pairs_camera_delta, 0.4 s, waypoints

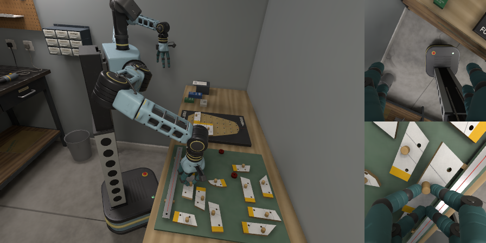R 28 223 765, -10 76 64, -93 16 -34, 9, tips 19 -12 131, 19 14 131, -19 6 131, -19 -6 131. L -131 -402 1340, -5 84 54, 40 51 -76, 112, tips 19 66 131, 19 -66 131, -19 -66 131, -19 66 131. Base. Camera 678, 5 -84 -54

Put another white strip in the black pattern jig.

R: position x=+7 y=-47 z=+34 rotation rx=+0.9 ry=-15.0 rz=-9.5 grip=-9 thumb thumb_x=+0 thumb_y=+2 thumb_z=-1 index index_x=+0 index_y=-5 index_z=-2 middle middle_x=+0 middle_y=-5 middle_z=-2 ring ring_x=+0 ring_y=+5 ring_z=-2 | L: position x=+0 y=+0 z=+0 | base forward=+0 left=+0 turn_left=+0.0
